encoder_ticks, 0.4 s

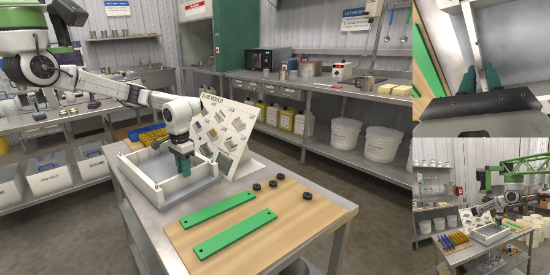R joints -28 65 96 105 -64 -91 -85, 682 -203 82, 0 0 -100, -12 99 0, 26. Torso joints 527. Base. Camera 385 -888 526, 46 79 -39, 85 -53 -7
1726,2786,3141,3244,1320,1013,1085,26,527,0,0,2048

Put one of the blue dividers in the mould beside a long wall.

1593,2825,3138,3314,1279,995,1161,21,526,0,0,2048
